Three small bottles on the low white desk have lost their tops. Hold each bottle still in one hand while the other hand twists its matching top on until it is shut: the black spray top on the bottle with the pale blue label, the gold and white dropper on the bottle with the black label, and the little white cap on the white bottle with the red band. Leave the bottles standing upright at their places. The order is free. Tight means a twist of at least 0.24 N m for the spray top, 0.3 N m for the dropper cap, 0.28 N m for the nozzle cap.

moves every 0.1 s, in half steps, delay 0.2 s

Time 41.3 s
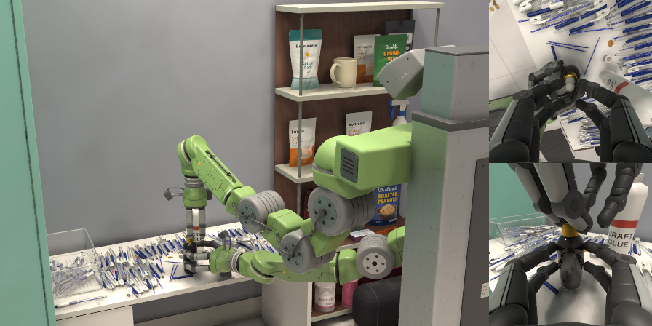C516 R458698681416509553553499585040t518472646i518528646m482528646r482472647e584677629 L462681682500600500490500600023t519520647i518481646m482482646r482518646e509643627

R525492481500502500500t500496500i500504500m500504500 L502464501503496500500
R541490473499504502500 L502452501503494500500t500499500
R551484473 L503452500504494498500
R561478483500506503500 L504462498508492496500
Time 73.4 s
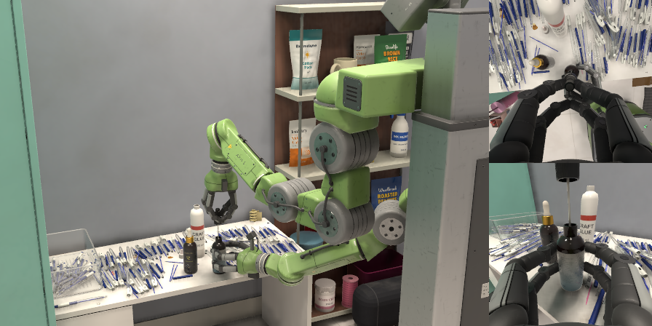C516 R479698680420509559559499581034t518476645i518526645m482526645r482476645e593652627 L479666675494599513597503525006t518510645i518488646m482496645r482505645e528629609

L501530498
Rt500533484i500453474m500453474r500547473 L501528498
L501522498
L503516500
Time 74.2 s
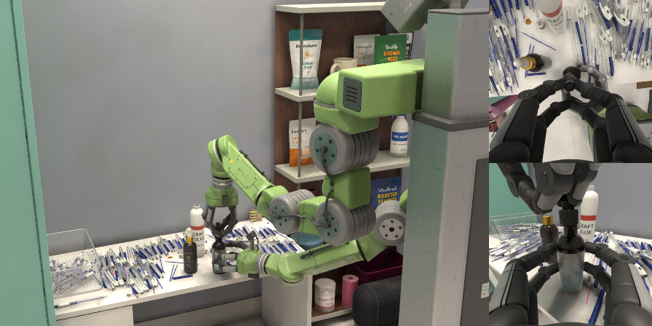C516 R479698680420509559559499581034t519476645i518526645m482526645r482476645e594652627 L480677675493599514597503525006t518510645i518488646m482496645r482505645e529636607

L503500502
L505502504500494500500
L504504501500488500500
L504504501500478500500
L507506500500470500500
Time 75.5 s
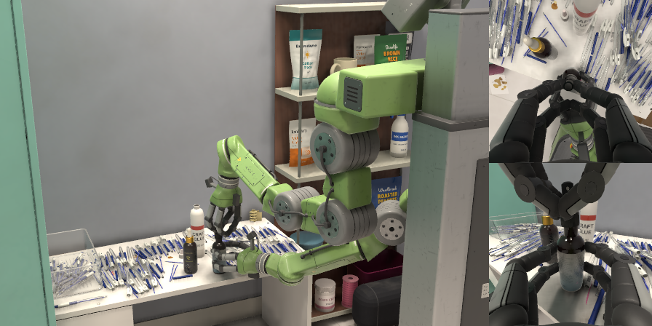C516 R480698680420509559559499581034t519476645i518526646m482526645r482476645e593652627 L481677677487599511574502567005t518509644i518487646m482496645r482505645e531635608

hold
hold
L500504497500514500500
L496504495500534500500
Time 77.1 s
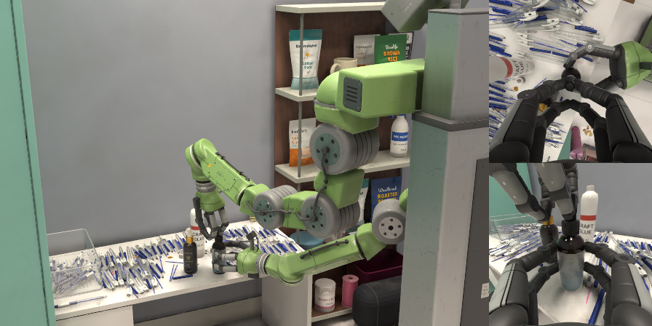C516 R480698680420509559559499581034t519476645i518526646m482526645r482476645e593651627 L474680678511599511556503418006t519510645i518488645m482496645r482505645e519635614

L498504509499572502500
L501504506499552502500
L503504502499528502500
L503504500
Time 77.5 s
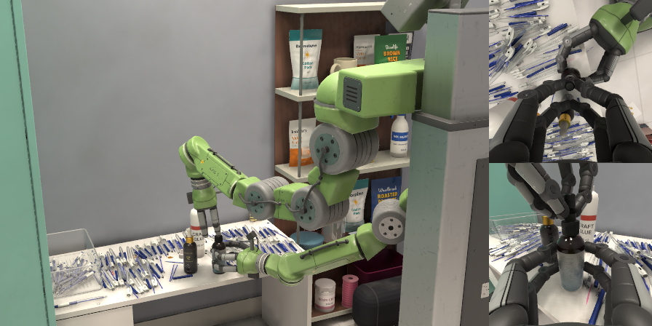C516 R479698680420509559559499581034t519476645i518526646m482526645r482476645e593651627 L473680680515599504503503400006t519510645i518488645m482496645r482505645e514632620

hold
hold
L501502498t499485493i500526486m500523486r500477486
L501500498t500501500i500501500m500501500r500499500
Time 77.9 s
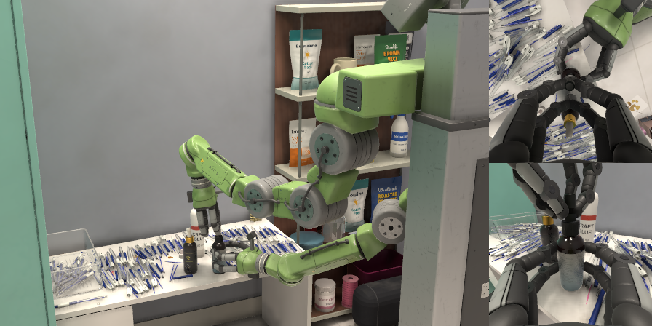C516 R480698680420509559559499581034t519476645i518526646m482526645r482476645e593651627 L473680680515599502495503400006t519510645i518488645m482496645r482505645e513631621

L501498498i500499500m500499500r500501500
L501500498500496500500t500501500i500499500m500499500r500501500
L502500494499472502500t500501499i500499499m500499499r500501499
L503500490495444504500t500502500i500498500m500498500r500502500
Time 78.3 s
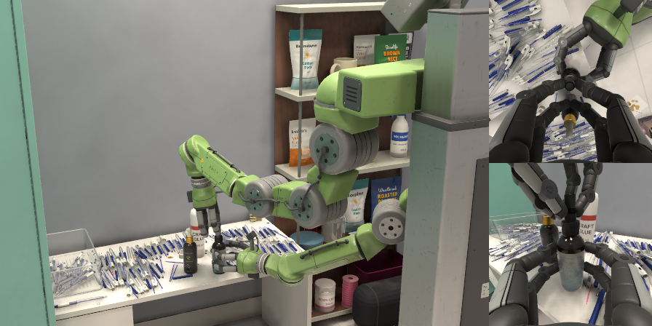C516 R479698680420509559559499581034t519476645i518526646m482526645r482476645e593651627 L473680680516599502495503400010t519512645i518486646m482493646r482507646e513631622

L505500486492422504500t500508500i500493500m500489500r500511500
L508498486492410504500t500511502i500492501m500489501r500511501
L513498487492402504500i500495501m500491501r500509501
L514498488491396505500t499501501i500500501m500495501r500505501e525506481
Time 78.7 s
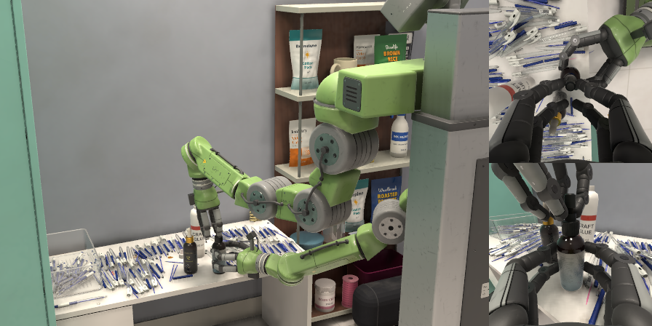C516 R479698680420509559559499581034t519476645i518526646m482526645r482476645e593651627 L474680679513599504536499407019t519517645i518482646m482488645r482513646e515631619

L516498489491394505500
L517498491492394504500
L518498493492396504500t500499500
L517498498492402504500
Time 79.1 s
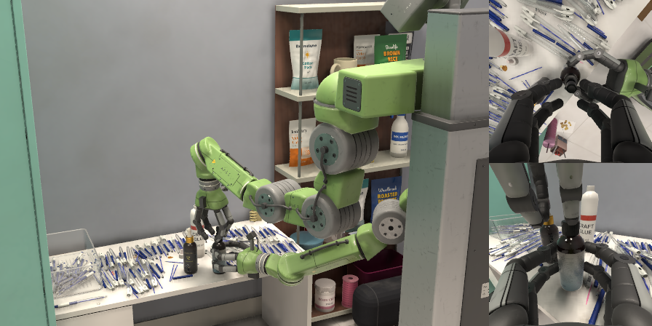C516 R479698680420509559559499581034t519476645i518526646m482526645r482476645e593651627 L476680676505600505589497455025t518521647i518480647m482481646r482519647e520632615

L514498501492414504500
L513498503493428502500e508492506
L510500500496456502500
L504498501499482502500
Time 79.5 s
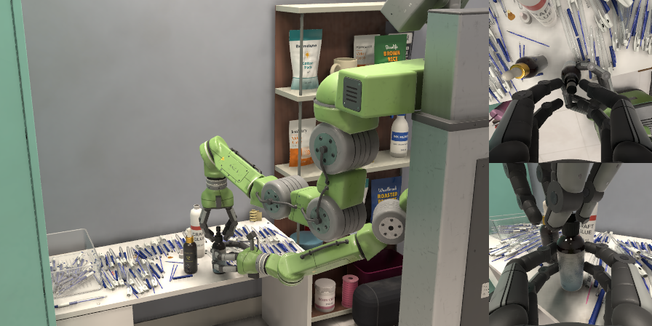C516 R479698680420509559559499581034t519476645i518526646m482526645r482476645e593651627 L479680676501600501598499519024t518520646i518480647m482481647r482519647e524629614

hold
hold
L504498498t500497500i500503500m500503500r500497500
L504498498t500495500i500506500m500505500r500495500
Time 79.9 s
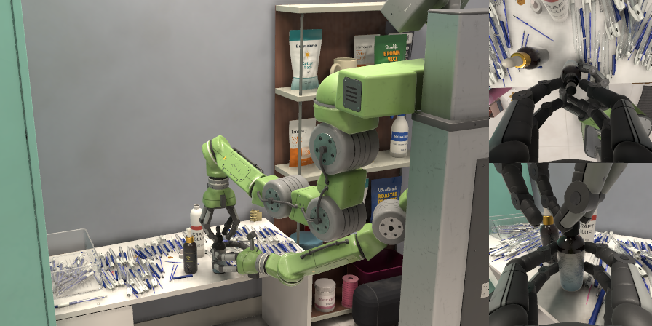C516 R479698680420509559559499581034t519476645i518526646m482526645r482476645e593651627 L479680676500600500595500533024t518520646i518480647m482481647r482519647e525629614

L504498498500502500500r500495500
Lt500495500i500506500m500505500r500495500
L501500498t500495500i500506500m500505500r500495500
L500504500t500495500i500507499m500505500r500495500
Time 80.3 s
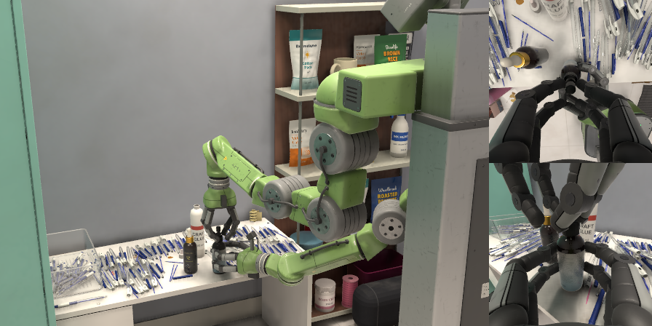C516 R480698680420509559559499581034t519476645i518526646m482526645r482476645e593651627 L480680676500600500595500532015t518515646i518485647m482485647r482515647e525629614

L501508498500504500500t500501500i500502499m500505500r500495500
L501512498498510499500m500505500r500495500
L498518499498528499500t500500499m500505500r500495500
L494520498498550499500t500498499i500503499m500501499r500498499
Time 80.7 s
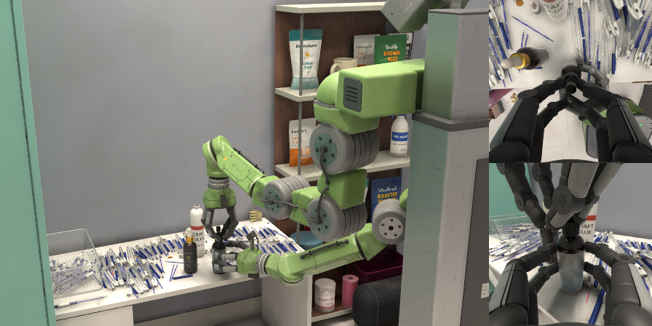C516 R480698680420509559559499581034t519476645i518526646m482526645r482476645e593651627 L480680676500600501595500530013t518515647i518486647m482491647r482509647e525629614

L492520497498576499500t500488496i500516494m500513493r500487493
L488518499498594499500t500492498i500510497m500507496r500493496
L487518500498606499500m500507497r500493497
L488518503497612500500t500492498i500511497m500508497r500493497
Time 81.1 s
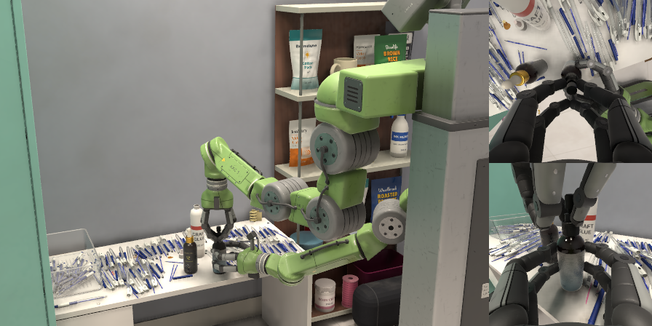C516 R480698680420509559559499581034t519476645i518526646m482526645r482476645e593651627 L478681676500600501600500490012t518514646i518487646m482494645r482506646e524630614

L488518506497616500500t500491497i500513496m500509496r500491496e487520517
Re500496500 L490518510494614501500t500490496i500514495m500510495r500490495e487522520
L494518511496612502500t500489496i500516494m500511494r500488494
L497518510497610500500t500488496i500517494m500513494r500487494
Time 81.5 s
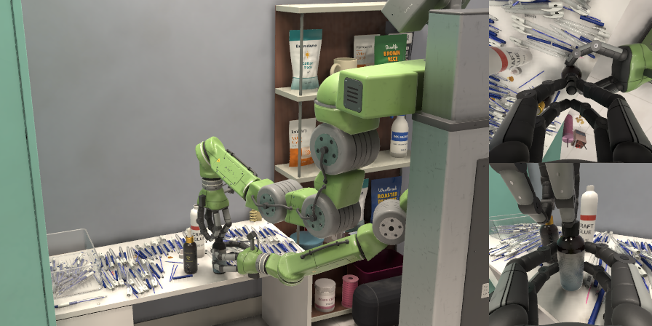C516 R480698680420509559559499581034t519476645i518526646m482526645r482476645e593651627 L475681678500600502564501423012t518514646i518487646m482494646r482506646e521633617

L500518510497600500500t500487495i500518493m500514493r500486493
L501518508496588502500i500519492m500515493r500485492
L504518505498570503500t500486494i500521491m500516491r500484491
L503518502499550502500t500485494i500522491m500517491r500483491
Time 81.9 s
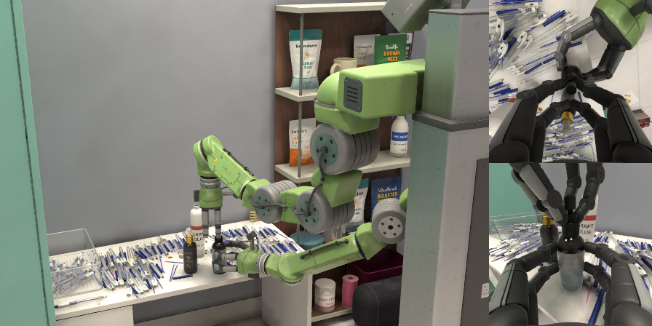C516 R480698680420509559559499581034t519476645i518526646m482526645r482476645e593651627 L474681681501600501496501400011t519514646i518487646m482495645r482506645e519634620

L503518500497526500500t500484493i500523490m500518490r500482490
L502518497497510500500i500523490m500519490r500480490
Lt499483493i500525489m500520489r500479489
L502518494t499482492i500526488m500522488r500478488
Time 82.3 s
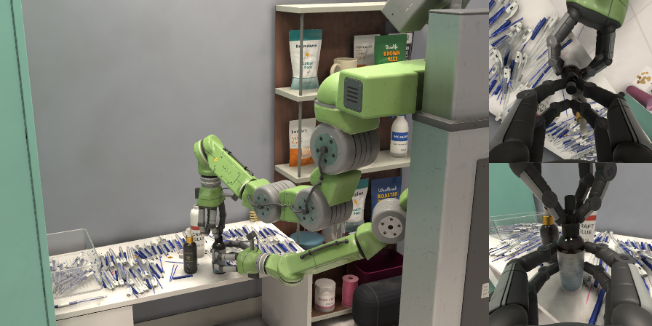C516 R480698680420509559559499581034t519476645i518526646m482526645r482476645e592651627 L474681682501600500467500406010t519513646i518487645m482495645r482505645e518635622

L502520494499502502500t500481491i500527487m500523487r500477486
L502522497499516502500t500482491i500528486m500524486
L504524498499532502500t500481491i500529485m500525485r500475485
L504528501498540503500t499480490i500530484m500526484r500474484
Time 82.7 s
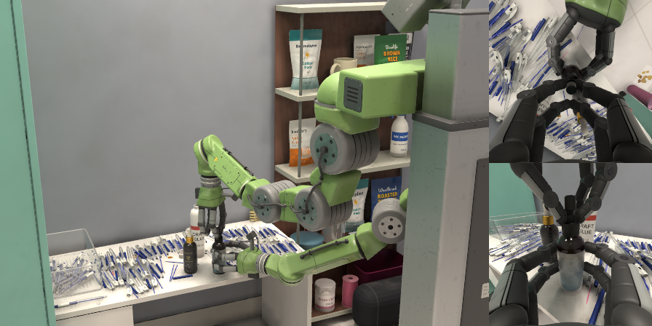C516 R480698680420509559559499581034t519476645i518526646m482526645r482476645e593651627 L474681682501600501465501406009t519512645i518487646m482495645r482505645e518635622

L506530499498542503500t499479490i500531483m500527483r500473483
L506532499496542502500t499479489i500532482m500528482r500472482
L506536499497542500500t500478489i500534481m500529481r500471481
L506536499499542502500t500477488i500535480m500530480r500470480
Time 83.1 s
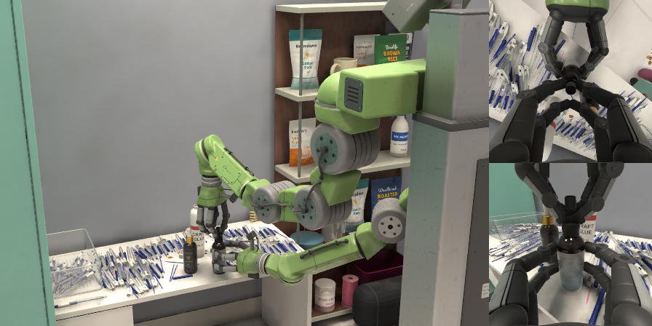C516 R480698680420509559559499581034t519476645i518526646m482526645r482476645e592650627 L474681684500600501441501419009t519512645i518487646m482495645r482505645e518635622

L507534498498542503500
L510534497498542503500t499476487i500537478m500531478r500468478
L508534499498542503500t499475487i500538478m500532478r500467477
L507534498499542502500t499475486i500539477m500533476r500467476
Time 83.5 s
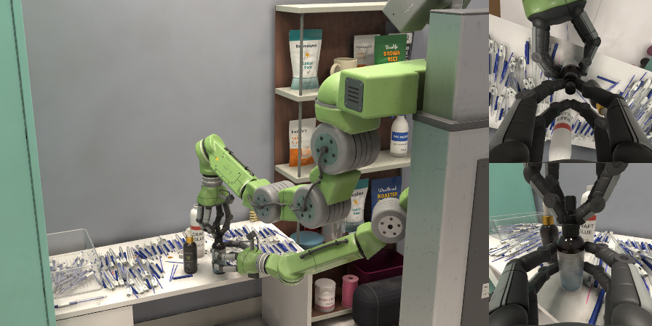C516 R480698680420509559559499581034t519476645i518526646m482526645r482476646e592650627 L475681685501600500420501440009t519511645i518486645m482495645r482505645e518636623

L508534496499540502500t500474486i500540476m500534476r500466475
L506534495500526503500t500473485i500541475m500535475r500465474
Lt500473484i500542473m500536473r500464473
Lt499472483i500543472m500537472r500463471
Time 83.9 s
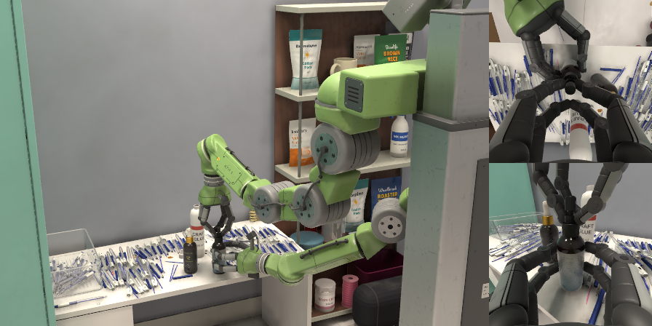C516 R480698680420509559559499581034t519476645i518526646m482526645r482476646e592650627 L476681685501600500407501464009t519511645i518486645m482495645r482505645e519636624

hold
L502534494499502502500t499470482i500545470m500538470r500462469
L504534495500516503500i500545469m500539469r500461468e508528493
L506534495500532503500t500469481i500546468m500540468r500460468e510532493
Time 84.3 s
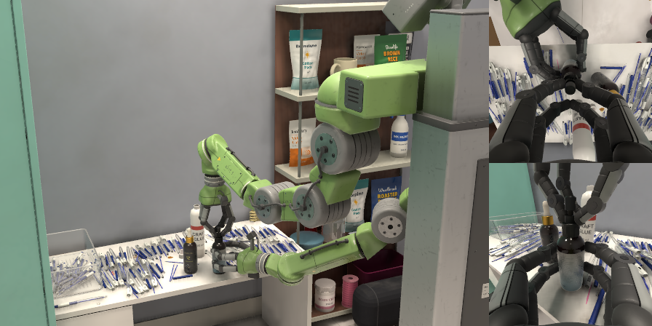C516 R480698680420509559559499581034t519476645i518526646m482526645r482476646e592650627 L477681685501600500406501466009t519511645i518486645m482495645r482505645e519637624

Re507504498 L508534496500540503500e512532491
L508534496500542503500
L509534495500542503500
L509534495500544503500
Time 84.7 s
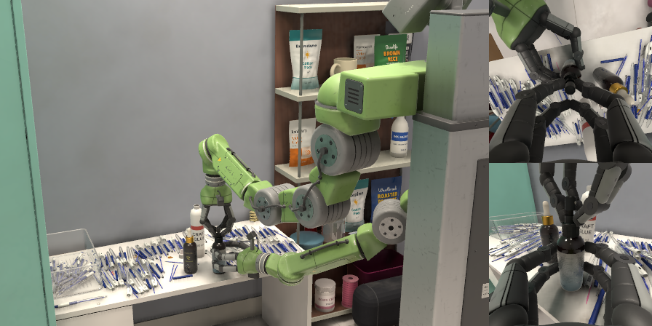C516 R480698680420509559559499581034t519476645i518526646m482526645r482476646e593651627 L477681686501600500401501486009t519511645i518486645m482495645r482504645e519638624

L508534493500544503500
L508534493500542503500
L509534492500542503500
L509534492502540501500
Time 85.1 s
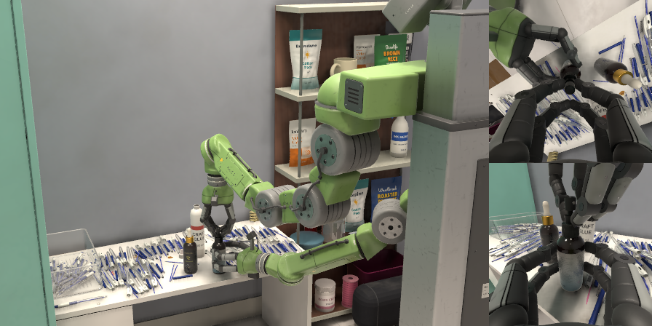C516 R479698680420509559559499581034t519476645i518526646m482525645r482476646e592651627 L479681686501600500401501515009t519510645i518485645m482495645r482504645e520639624

L506534492502528501500
hold
hold
hold
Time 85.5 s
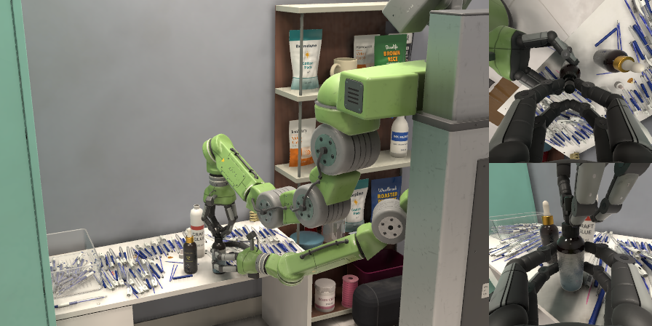C516 R479698680420509559559499580034t519476645i518526646m482525645r482476646e592651627 L480681686500600499407500536009t520510645i518485645m482495645r482504645e520640624

L503534490502514501500
L504536491502526501500
L506536489502532501500
L506536489503532500500
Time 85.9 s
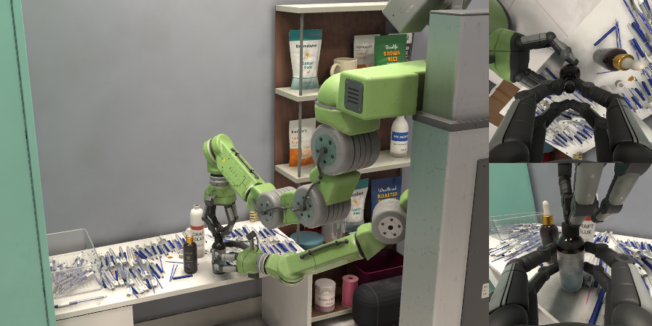C516 R479698680420509559559499580034t519476645i518526646m482525645r482476646e592651627 L480681686500600499409500541010t520510645i518485645m482495645r482504645e521640624

L503536490503522500500
hold
hold
L499518492500498500500t497471482i500547469m500539468r500461468
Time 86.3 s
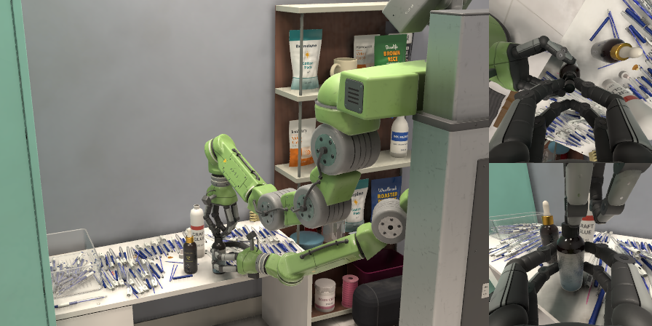C516 R479698680420509559559499580034t519476645i518526646m482525645r482475646e592651627 L481681685500600500416500554010t521510644i518485645m482495645r482504645e521641624

L499502492500494500500t498480488i500537480m500528480r500472480
L498500493503494500500t499498498i500512495m500503496r500497496
Lt499512502i500493501m500483502r500517502
L502500494t499514502i500489501m500481502r500519502
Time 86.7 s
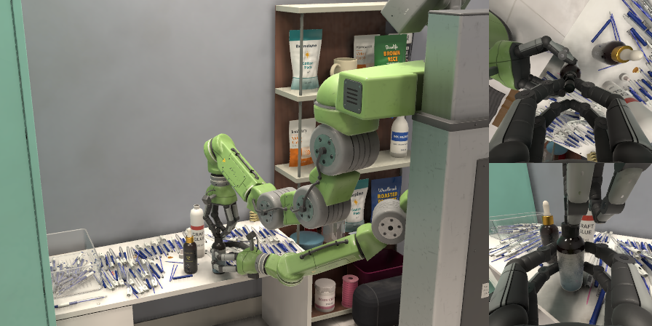C516 R479698680420509559560499580034t519476645i518526645m482525645r482476646e593651627 L481681685500600498414501551009t520511645i518486646m482495644r482505645e521640624

Lt498514502i500486502m500483503
L501498498t499506501
L500494500t500501500i500497500
L501480498t500498500i500501500
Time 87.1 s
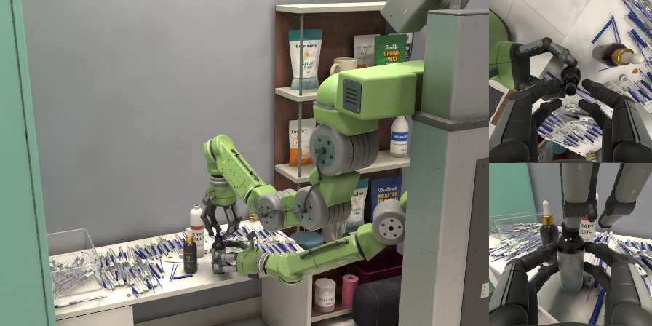C516 R479698680420509559559499581034t519476645i518526646m482526645r482476646e593651627 L481681684500600500414500551035t518526647i518475647m482478646r482522646e521641623

L501464498
L501446498e496462505
Re496496502 L500432500500496500500i500501500e498440503
Re499502502 L495420504500478500500e495420506
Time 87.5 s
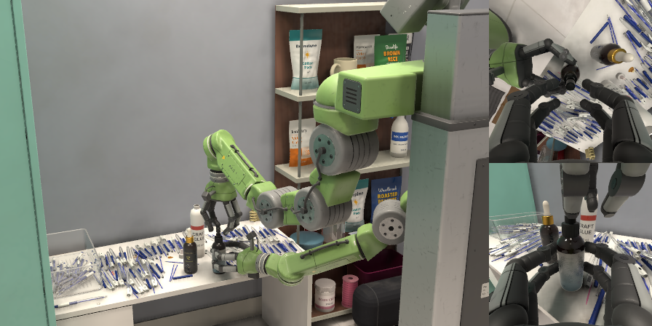C516 R479698680420509559559499581034t519476645i518526646m482526645r482476646e593651627 L480677684500600500414500551034t518525647i518475647m482476647r482524646e521639623

R503498500e500506500 L486414505500452500500e491404508
R503488500 L475412506500424500500
R503474500 L465416506499402502500
R508454506 L455422506499390502500
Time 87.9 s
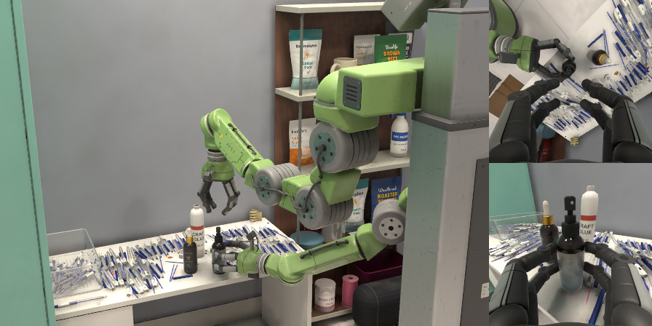C516 R479698680420509559559499581034t519476645i518526646m482526645r482476646e593651627 L479663685500600500407500537033t518524647i518475647m482476647r482524646e520624624

R515436514 L449426504500388500500
R523422523 L447432500500388500500
R527414531 L448438498500390500500
R531412542500504500500e522490504 L450448497500390500500e459470517
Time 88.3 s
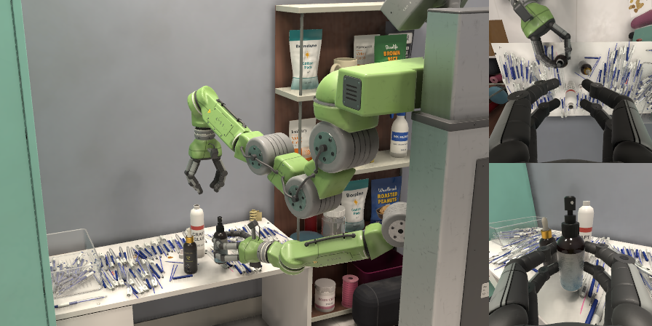C516 R481688682420509559559499581034t519476645i518526646m482526645r482476646e599653626 L468645686500600500410500456033t518524647i518475647m482476647r482524646e515605627

R533410553502508501500e518496503 L450454497500388500500e457486517
R536408565502510501500e514502505 L450460497500386500500e459478514
R540408579502512501500e511504509 L452458496501386498500e461462511
R541414587500512500500e507502510 L457462497501386498500e464464508
